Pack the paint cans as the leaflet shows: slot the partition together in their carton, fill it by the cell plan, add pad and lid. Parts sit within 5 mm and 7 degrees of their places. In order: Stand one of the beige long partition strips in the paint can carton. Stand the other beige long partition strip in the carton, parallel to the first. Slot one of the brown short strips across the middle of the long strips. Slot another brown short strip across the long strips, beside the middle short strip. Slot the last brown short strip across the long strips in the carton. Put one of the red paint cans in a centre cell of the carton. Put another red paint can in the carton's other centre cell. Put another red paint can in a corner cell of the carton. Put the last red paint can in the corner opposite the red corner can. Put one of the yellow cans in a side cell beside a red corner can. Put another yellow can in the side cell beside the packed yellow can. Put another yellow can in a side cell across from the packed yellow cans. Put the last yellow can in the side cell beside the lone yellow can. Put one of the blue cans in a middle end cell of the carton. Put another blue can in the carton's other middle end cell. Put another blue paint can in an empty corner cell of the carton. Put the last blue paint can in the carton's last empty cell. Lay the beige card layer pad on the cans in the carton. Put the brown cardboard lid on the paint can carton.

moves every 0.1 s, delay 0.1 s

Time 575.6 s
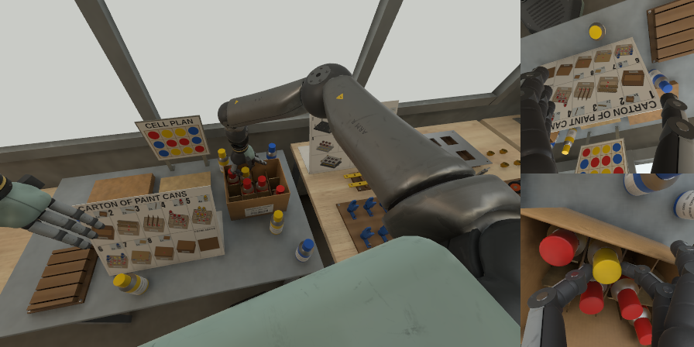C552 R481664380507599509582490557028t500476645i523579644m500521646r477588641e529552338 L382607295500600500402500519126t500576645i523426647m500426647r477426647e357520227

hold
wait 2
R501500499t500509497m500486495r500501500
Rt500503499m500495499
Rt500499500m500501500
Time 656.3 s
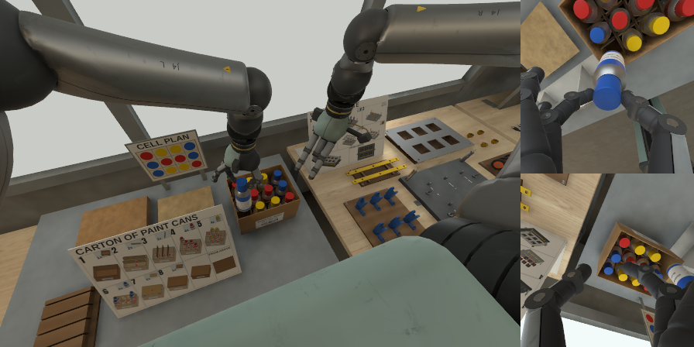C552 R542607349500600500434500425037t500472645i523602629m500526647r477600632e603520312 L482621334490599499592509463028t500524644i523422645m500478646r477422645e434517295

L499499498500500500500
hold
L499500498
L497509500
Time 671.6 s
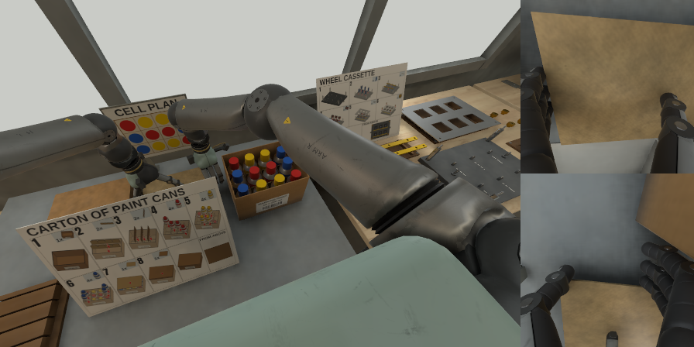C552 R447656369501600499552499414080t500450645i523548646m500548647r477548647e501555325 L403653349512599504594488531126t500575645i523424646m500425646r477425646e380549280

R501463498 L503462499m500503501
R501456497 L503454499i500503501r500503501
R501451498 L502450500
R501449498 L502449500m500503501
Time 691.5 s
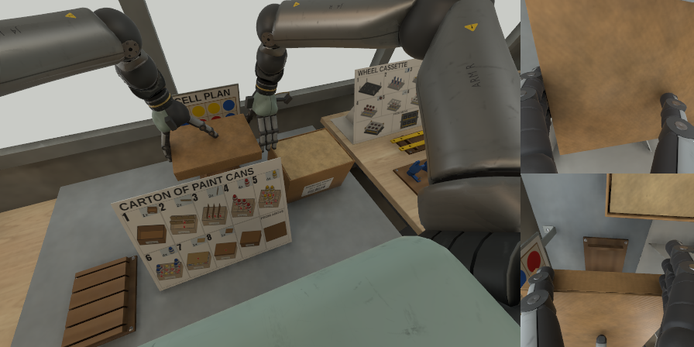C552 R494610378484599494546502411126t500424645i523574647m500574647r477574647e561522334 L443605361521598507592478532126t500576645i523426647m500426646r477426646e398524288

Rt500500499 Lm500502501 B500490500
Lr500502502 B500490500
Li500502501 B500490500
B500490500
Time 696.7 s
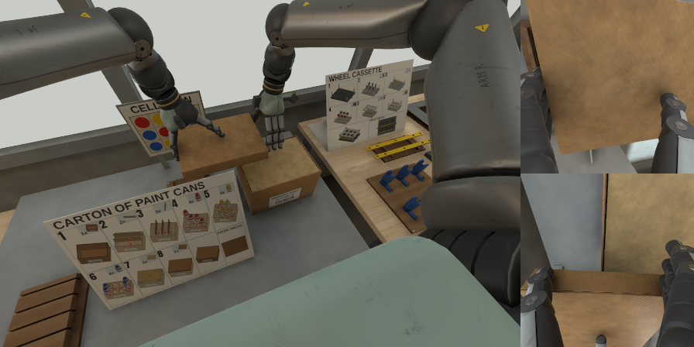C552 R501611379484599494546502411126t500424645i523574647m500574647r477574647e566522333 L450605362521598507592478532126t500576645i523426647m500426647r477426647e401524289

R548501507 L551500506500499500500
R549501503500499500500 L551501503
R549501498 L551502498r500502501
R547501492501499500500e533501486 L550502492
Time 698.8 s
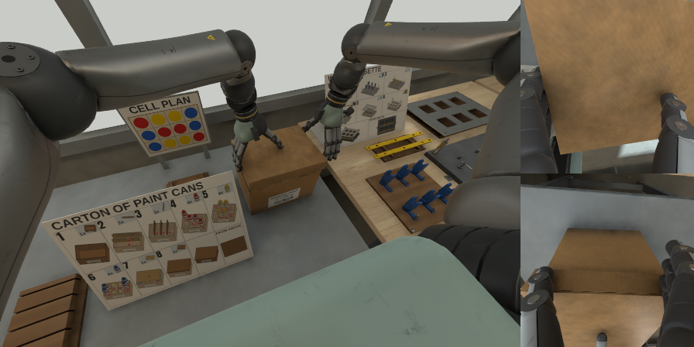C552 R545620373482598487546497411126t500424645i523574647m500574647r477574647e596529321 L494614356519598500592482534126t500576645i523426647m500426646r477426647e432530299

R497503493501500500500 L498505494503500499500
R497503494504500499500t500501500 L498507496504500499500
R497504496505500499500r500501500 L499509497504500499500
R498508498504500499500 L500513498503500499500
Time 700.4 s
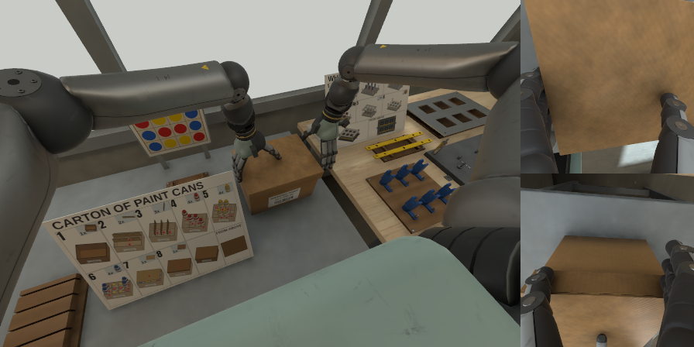C552 R545630372484598493546501411126t500424644i523574647m500574647r477575646e599534321 L494625355520598506592479533126t500576645i523426646m500426647r477426647e427536300

R505499501t500500501 L493499497i500500501r500501500
Rr500499500 Li500499500m500500499r500499500
Rr500501500 L499499498
Lm500499499r500498499
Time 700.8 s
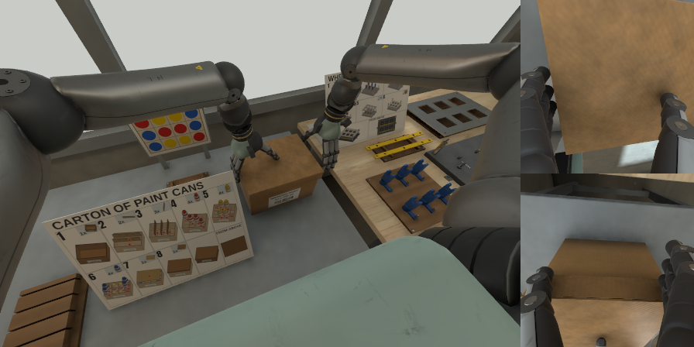C552 R547631373484598493546501411126t500424645i523574647m500574647r477573647e599534321 L492625355520598506592479533126t500576645i523427647m500427647r477427647e424536300

hold
Li500499500m500499500
L498499498
R498498498 L497499498
R497498498
hold
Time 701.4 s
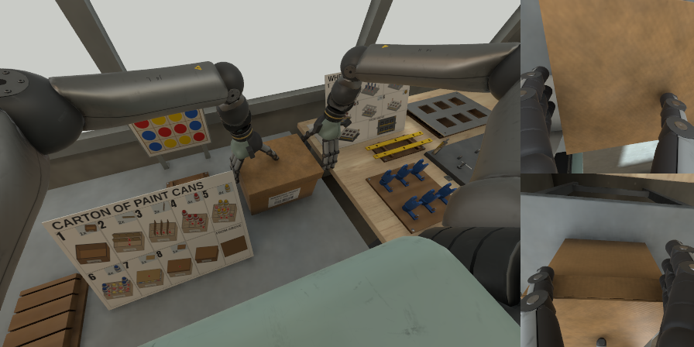C552 R546630373484598493546501411126t500424645i523574647m500574647r477575647e599534321 L491625354520598506592479533126t500575645i523426647m500426646r477426646e423536300

hold
hold
R500483499 L499484498
R500466499 L499467498
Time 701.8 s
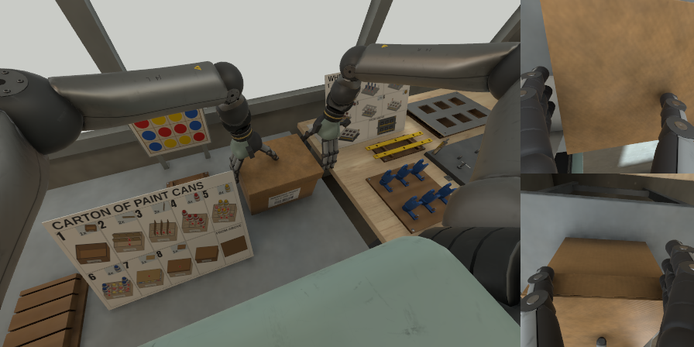C552 R546630373484598492546501411126t500424645i523574647m500574647r477575647e599534321 L491625354520598506592479533126t500575645i523426647m500426646r477426646e423536300

R501454499 L497454497
R505450499 L493449497
R513450503e498479494 L485450495
R520455506e496474493 L478455492e486468486
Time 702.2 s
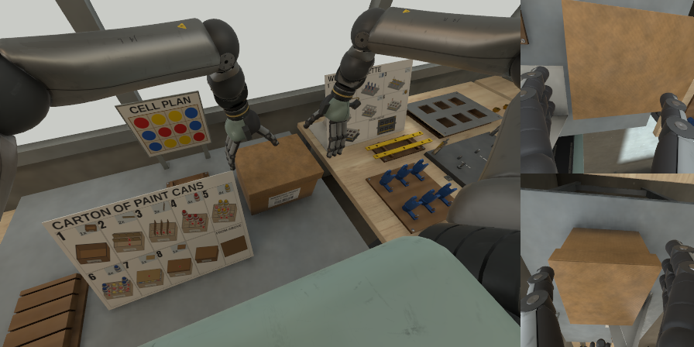C552 R548610373484598493546501411126t500424645i523574647m500574647r477575647e601528318 L489605354520598507592479533126t500575645i523426647m500426646r477426646e422526297

R523464508e495478495 L474465491e483472485
R522475508 L475475492e483482487
R513488504 L486488494
R504496501 L496496498
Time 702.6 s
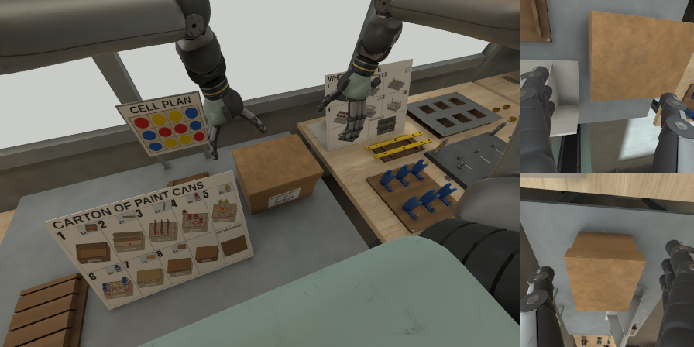C552 R557597377484598493546501411126t500424645i523574647m500574647r477575647e600520315 L479591351520598507592478533126t500575645i523426647m500426646r477426646e414515291

hold
hold
hold
hold
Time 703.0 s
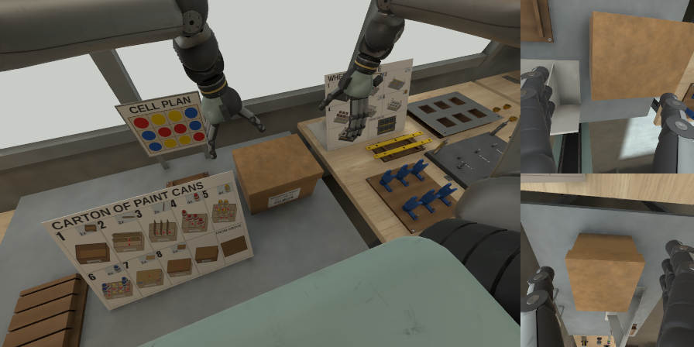C552 R558597377484598493546501411126t500424645i523574647m500574647r477575647e600520315 L479591351520598506592479533126t500575645i523426647m500426646r477426646e414514291

L498499498
R499499498
L499499498
hold
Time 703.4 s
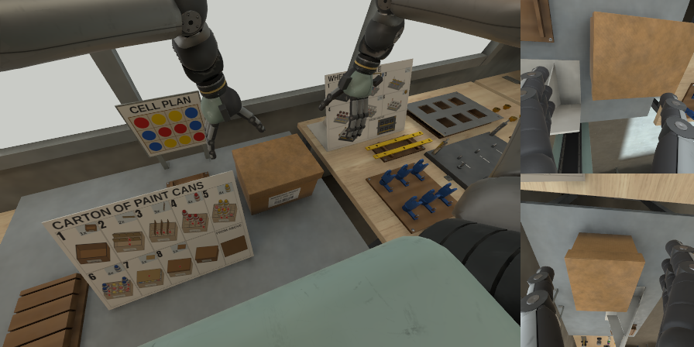C552 R558597377484598493546501411126t500424645i523574647m500574647r477575647e600520315 L479591351520598506592479533126t500575645i523426647m500426646r477426646e414514291

hold
hold
hold
hold
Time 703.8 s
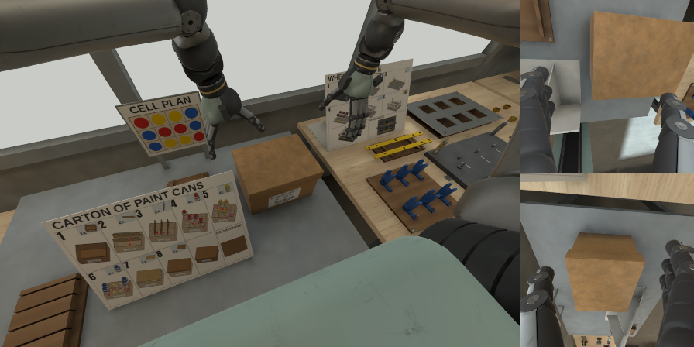C552 R558597377484598493546501411126t500424645i523574647m500574647r477575647e600520315 L479591351520598506592479533126t500575645i523426647m500426646r477426646e414514291

hold
hold
hold
hold
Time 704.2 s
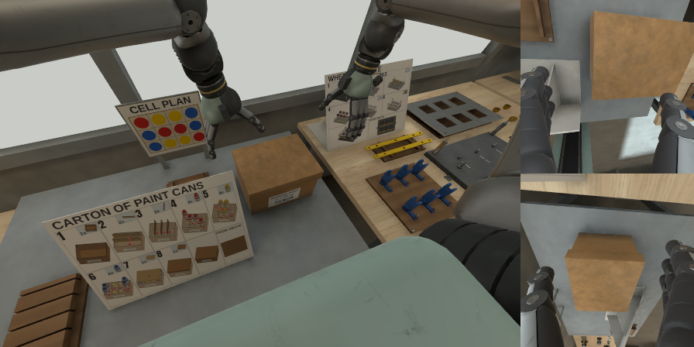C552 R558597377484598493546501411126t500424645i523574647m500574647r477575647e600520315 L479591351520598506592479533126t500575645i523426647m500426646r477426646e413514291

done
